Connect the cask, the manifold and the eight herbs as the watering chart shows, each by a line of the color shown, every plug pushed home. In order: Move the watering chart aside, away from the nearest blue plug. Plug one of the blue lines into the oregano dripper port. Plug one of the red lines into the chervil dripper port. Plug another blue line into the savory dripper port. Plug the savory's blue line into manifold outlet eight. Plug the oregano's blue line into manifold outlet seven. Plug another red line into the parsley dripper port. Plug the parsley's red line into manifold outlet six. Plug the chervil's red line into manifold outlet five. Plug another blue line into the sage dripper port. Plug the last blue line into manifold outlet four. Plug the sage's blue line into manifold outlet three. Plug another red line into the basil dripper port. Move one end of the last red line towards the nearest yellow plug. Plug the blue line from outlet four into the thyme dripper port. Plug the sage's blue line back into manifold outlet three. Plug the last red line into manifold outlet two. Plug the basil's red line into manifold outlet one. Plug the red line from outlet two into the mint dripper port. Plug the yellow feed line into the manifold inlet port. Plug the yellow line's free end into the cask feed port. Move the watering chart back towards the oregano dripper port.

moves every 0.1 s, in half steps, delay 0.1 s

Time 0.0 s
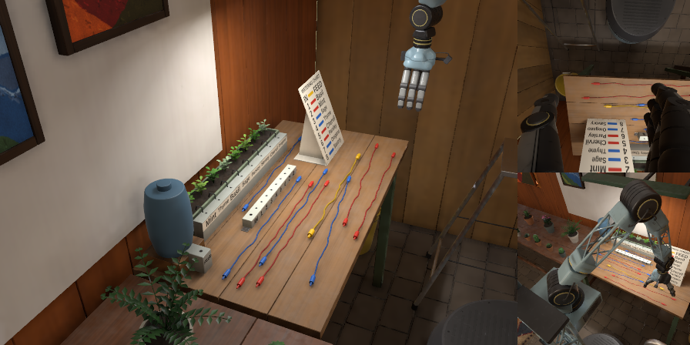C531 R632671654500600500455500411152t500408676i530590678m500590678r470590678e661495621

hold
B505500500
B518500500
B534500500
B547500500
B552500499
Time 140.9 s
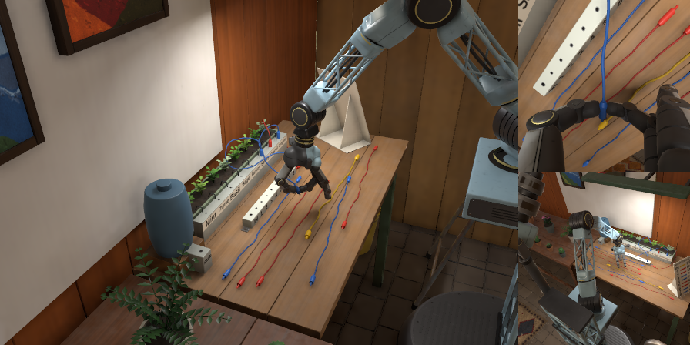C531 R523718575487599502595512529006t500483657i530602674m500512660r470595676e594562535

R570478539521464527500
R537482551529476527500
R494492569540486528500
R467504576544500528500
R463510570548510527500
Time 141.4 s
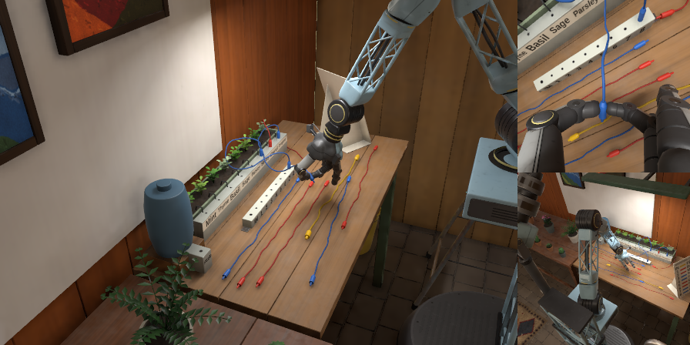C531 R531714590462590521581521555006t500483657i530602674m500512660r470595676e609550552

R466510559549518525500e433550437
R468512553552524522500e422566417
R472512552553526520500e417582400
R474510547553526518500e414594404
R472510544554526516500e413600435
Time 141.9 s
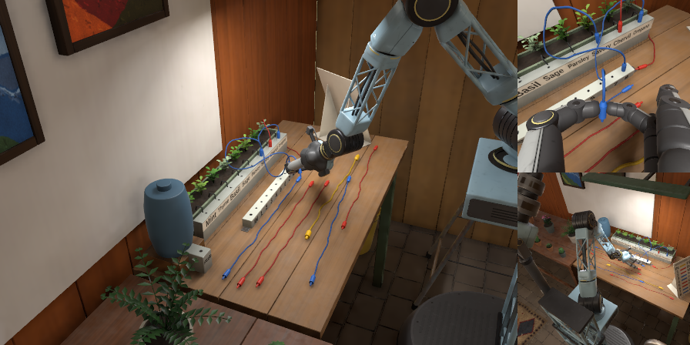C531 R524716606455565562586514549006t500483657i530602674m500512660r470595676e593563538

R474512547554526514500e413606468
R474516547555526512500e412614493
R474518545555524510500e414622510
R475522549552520509500e419626528
R478528554548516508500e427628543
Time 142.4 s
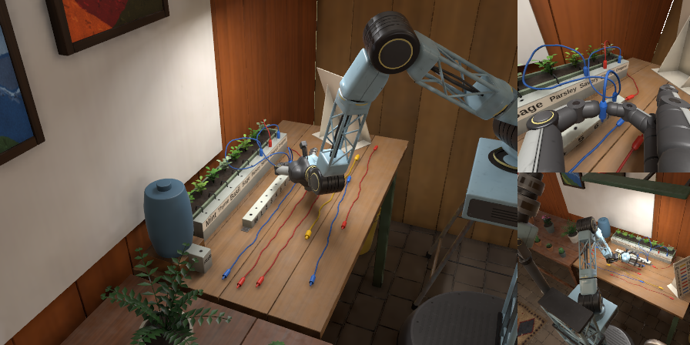C531 R518718618467525591594502533006t500483657i530602674m500512660r470595676e573588533

R481530551534510506500e446602541
R484528541517504505500
R490516526
hold
hold
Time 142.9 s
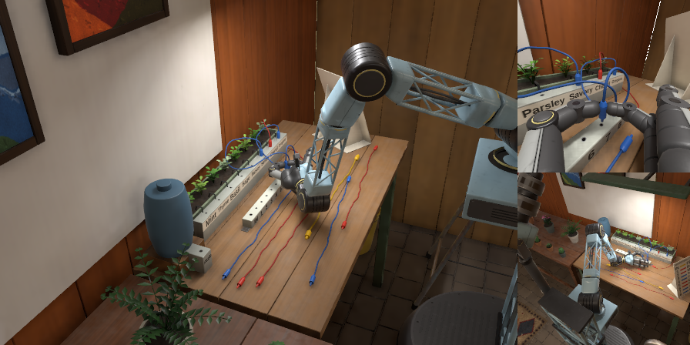C531 R515723629473505596596499527006t500483657i530602674m500512660r470595676e562609541

hold
hold
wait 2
R498508501
R497514503
R497516503
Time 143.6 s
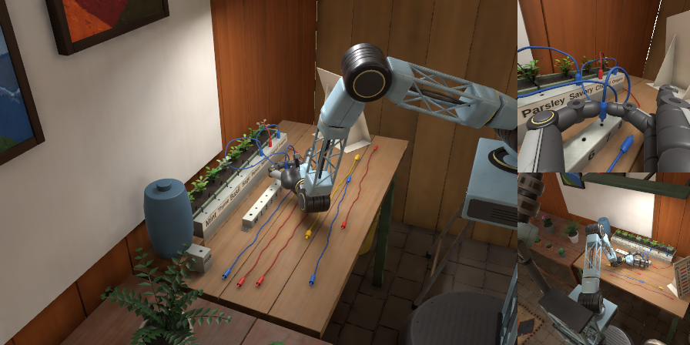C531 R515724629473505596596499527006t500483657i530602674m500512660r470595676e561609541

R499510504
R499508504
R499508504
R499508502
R500508500
